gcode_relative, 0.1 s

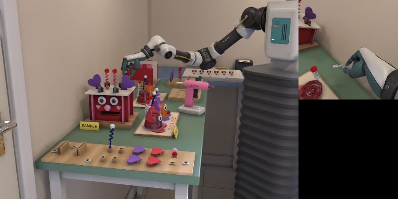R 542 -506 128, 34 -4 -94, 85 -42 32, 0, tips 16 36 124, 16 57 126, 6 44 68, -10 40 60, -21 39 54. Base. Camera 1346 811 434, -56 -78 -27, -81 58 0

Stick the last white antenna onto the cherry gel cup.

G91 G1 X-7.6 Y6.2 Z3.5 A-8.8 B-1.4 C1.7 S0.0
M100 (thumb) 0.5 1.4 -0.6
M100 (index) 0.5 -1.1 -0.5
M100 (middle) 0.0 0.1 -1.8
M100 (ring) 0.1 0.8 -1.1
